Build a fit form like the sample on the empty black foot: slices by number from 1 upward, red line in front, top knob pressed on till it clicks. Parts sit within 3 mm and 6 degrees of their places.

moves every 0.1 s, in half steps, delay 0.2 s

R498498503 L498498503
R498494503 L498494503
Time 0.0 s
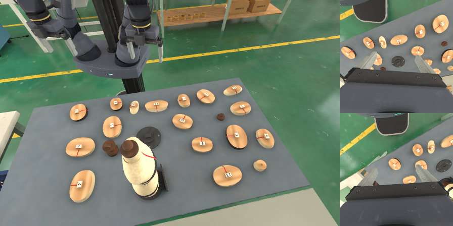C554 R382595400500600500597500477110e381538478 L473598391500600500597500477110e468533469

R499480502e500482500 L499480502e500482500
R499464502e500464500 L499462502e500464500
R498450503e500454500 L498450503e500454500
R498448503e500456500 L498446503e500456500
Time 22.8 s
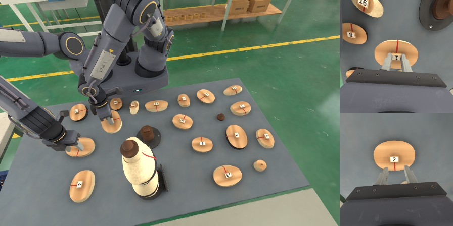C554 R392661319500600500600500506045e342551349 L428651350500600500546500411025e477535364

L571460478500432500500
L576474475500430500500
L580488471500430500500
R502498502 L582500472500434500500
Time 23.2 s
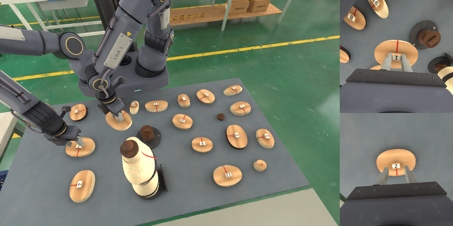C554 R391661323500600500600500502045e341548351 L442640345500600500583500445025e488527373

L586508471500436500500
L580512473500440500500
L569514478500450500500
L556514481498460500500
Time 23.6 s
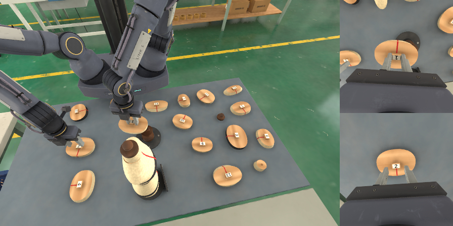C554 R391661323500600500600500502045e341548351 L459641338500600500600500490025e495524377

L541510487498472498500
L523504494500484500500
L511502498500492500500
hold
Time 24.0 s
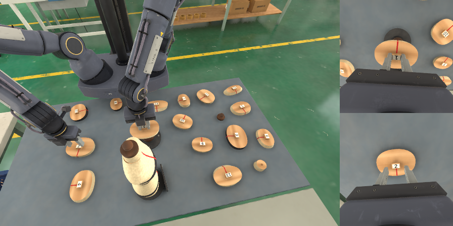C554 R391661323500600500600500502045e341548351 L470644334500600500599500517025e498525377

hold
hold
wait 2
L498500510
L497500516
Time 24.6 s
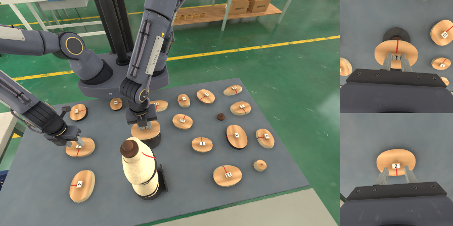C554 R391661323500600500600500502045e341548351 L470644334500600500598500519025e499525376

L497502516
L498504512
L499508506
L502510502
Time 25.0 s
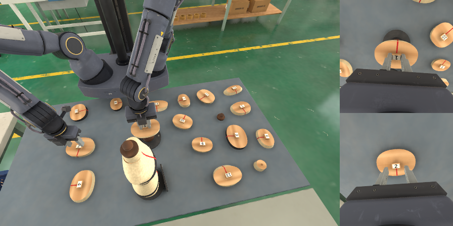C554 R391661323500600500600500502045e341548351 L470644336500600500598500519025e498525377

L502512502
L502512502
L500512502
L500508502
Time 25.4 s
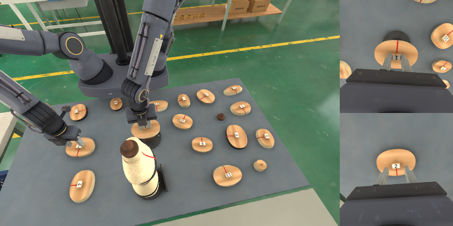C554 R391661323500600500600500502045e341548351 L470647337500600500598500519025e498526376

hold
L502500502
hold
hold
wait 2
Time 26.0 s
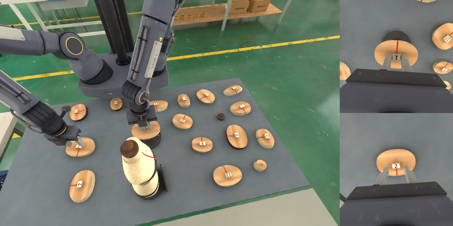C554 R391661323500600500600500502045e341548351 L470649337500600500598500519025e497527374

hold
hold
L500498502500500500517
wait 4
L502500502
R500496502 L502494502
R500488498 L504480503
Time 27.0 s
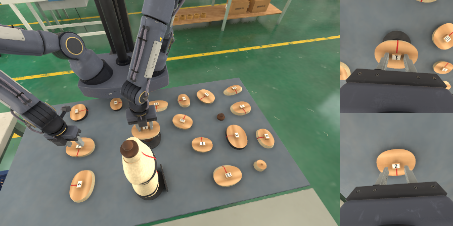C554 R391661323500600500600500502045e341548351 L469649337500600500598500519042e497527374

R500484500 L516466503
R503490505 L544462502500502500500
R505502509 L577468501500504500494
R503510507 L609484501500506500500
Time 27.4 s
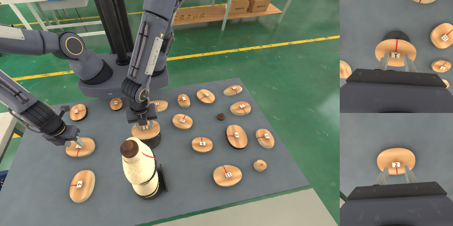C554 R391659323500600500600500502045e341547352 L471645337500600500598500519042e499525377

R501512504 L630498501500506500500
L642510503500508500500
L642518503500508500500
L640524502500506500500
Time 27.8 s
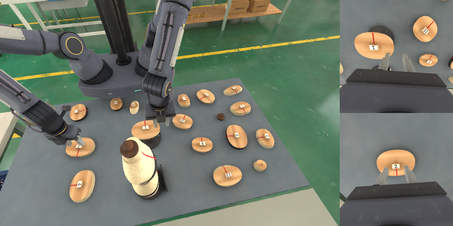C554 R391661324500600500600500502045e342548351 L491641337500600500599500515036e510523385

L636528502498506498500
L636532502498506498500
L636534502500506500500
L632534501500506500500
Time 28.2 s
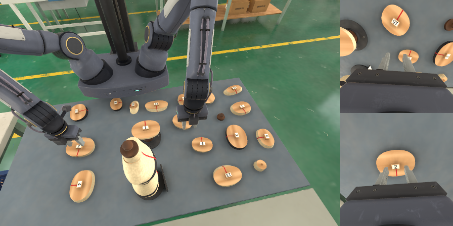C554 R391661324500600500600500502045e342548351 L521646337499600500599501510036e523528388

L634536501500508498500
L631536503498508498500
L622532501498506500500
L603528502500504500500
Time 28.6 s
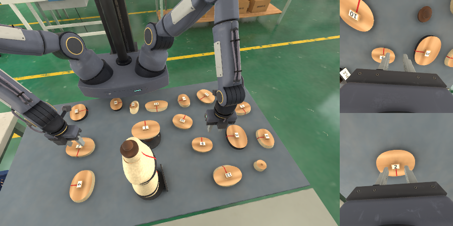C554 R391661324500600500600500502045e342548351 L549654337499600500600501505036e535537388

L577520501500504498500
L551514501
L528506501
L510500500
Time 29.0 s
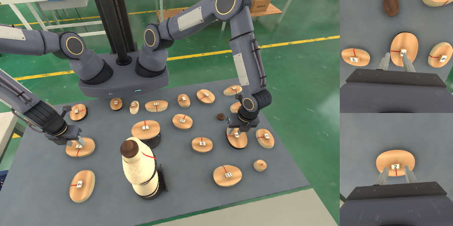C554 R391661324500600500600500502045e342548351 L570660337499600500600501502036e545548388

L502498500
hold
hold
hold
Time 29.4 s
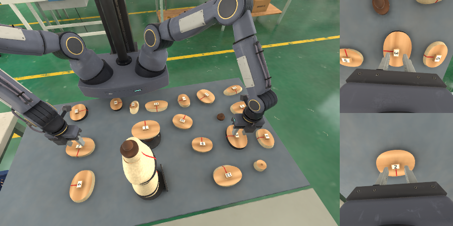C554 R391661324500600500600500502045e342548351 L576661337500600500600500501036e546550388

hold
R496500501 L496498501
Le505502505
hold
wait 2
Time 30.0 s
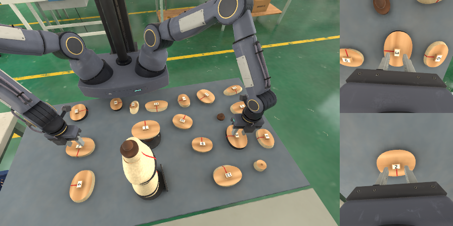C554 R391661324500600500600500502045e342548351 L575661337500600500600500501036e547550388

R498506502
R498514502500502500500
R498522502
R500526502
R500522502
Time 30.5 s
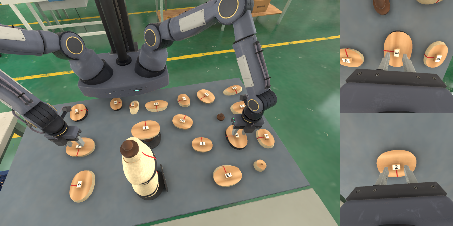C554 R391662324500600500600500502045e342549350 L575661337500600500600500501036e547550388

R500514500500500500460
R500508500500500500460
R500502502500500500460
hold
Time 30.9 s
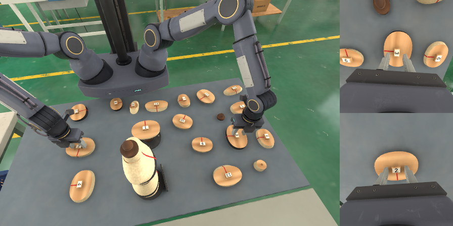C554 R391667324500600500600500501045e342552348 L575661337500600500600500501036e547550388

hold
R498498502498500500468
hold
hold
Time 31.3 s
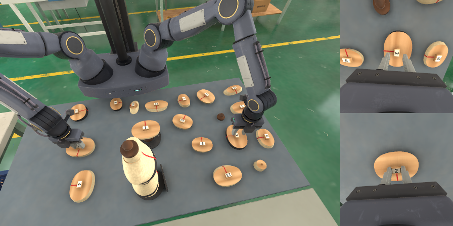C554 R391668324500600500600500501026e342552347 L575661337500600500600500501036e547550388

R498496502
R500484502
R502468502500496500500
R513452504500484500500e499480518
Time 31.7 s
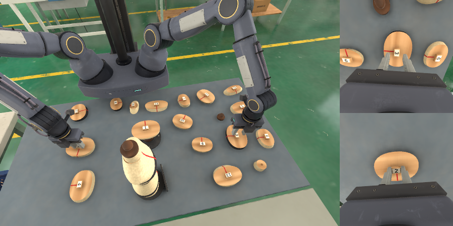C554 R391667324500600500600500501025e342551348 L575661337500600500600500501036e547550388

R525444506500470500500e501478516
R543444510502450500500e511482506
R557446512500434500500e517488497
R563454513500426500500e520498489
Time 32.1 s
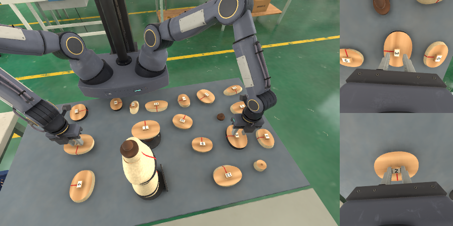C554 R393659324500600500599500512025e342547351 L575661337500600500600500501036e547550388

R564460515500422500500e523502484
R565466513500420500500e526508478
R565468513500420500500e527512474
R564472515500422500500e527514472
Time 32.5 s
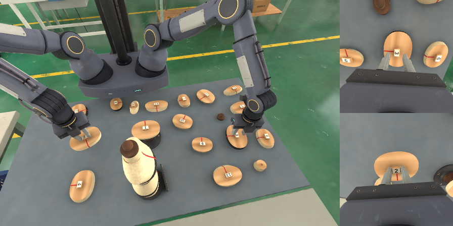C554 R406649327500600500580500560025e346545350 L575661337500600500600500501036e547550388

R564474515500422500500e534516469
R565476513500420500500e538518468
R567478514500418500500e540522468
R562482515500420500500e542524469
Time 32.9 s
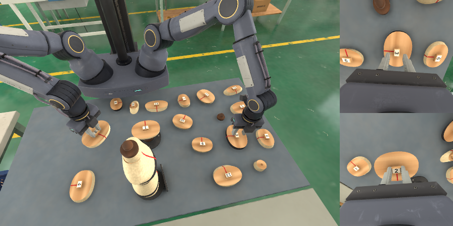C554 R420643329500600500533500594025e352548344 L575661337500600500600500501036e547550388

R564482515500418500500e546524470
R564486515500418500500e550524470
R564490515500418500500e554528471
R565492513500420500500e554530471
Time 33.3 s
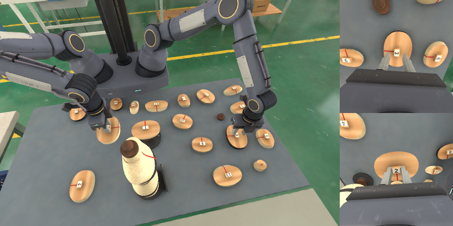C554 R434639332499600500474500597025e361552338 L575661337500600500600500501036e547550388

R566494516500418500500
R566498516500416498500
R562502515500418498500
R562506515500420500500e562534482
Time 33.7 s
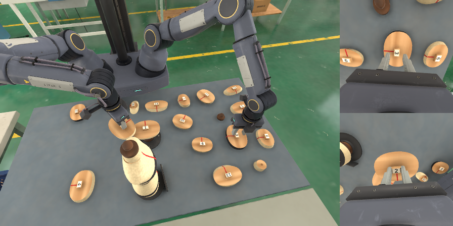C554 R448637335499600500424499565025e374558332 L575661337500600500600500501036e547550388

R560508515498424500500e562538484
R551508513498434498500
R539508511500446498500
R527506507500462500500
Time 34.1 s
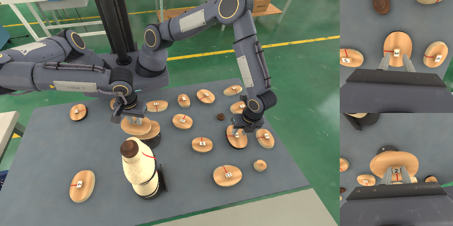C554 R462639338499600500401499512025e386564328 L575661337500600500600500501036e547550388

R515504505500478500500
R506500503
hold
R498498502500498500500
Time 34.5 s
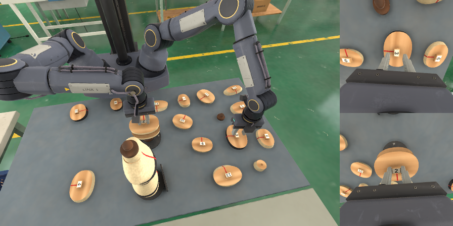C554 R469640339499600500402499483025e393567328 L575661337500600500600500501036e547550388

R498498502
hold
hold
R499498496 L497504504
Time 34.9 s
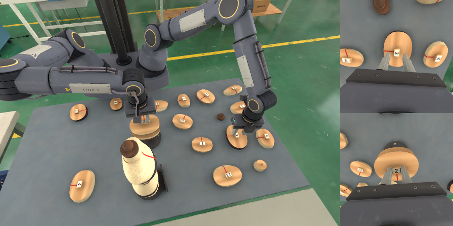C554 R469640339499600500402499481025e393567328 L575661337500600500600500501036e547550388

R500500490500502500500 L499514504
R500504490 L499522504
R499504494 L500524502
R498506498 L498520502
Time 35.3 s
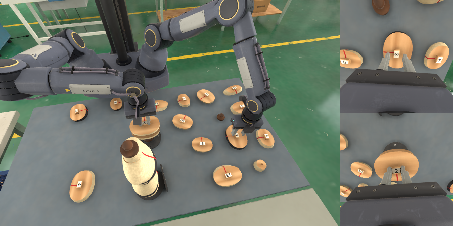C554 R469641338499600500402499482025e393568328 L575663337500600500600500501036e547551388

R498508500 L498514502500500500464
R498510502
R498510502 L498500502
R498508502
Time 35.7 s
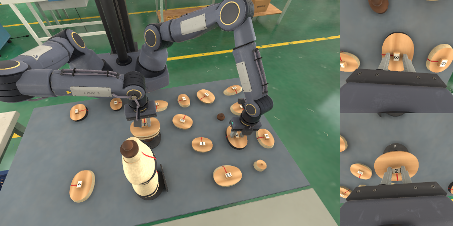C554 R469643337499600500402499482025e393569328 L575668337500600500600500501035e548554387

R498506502
hold
R498500502
hold
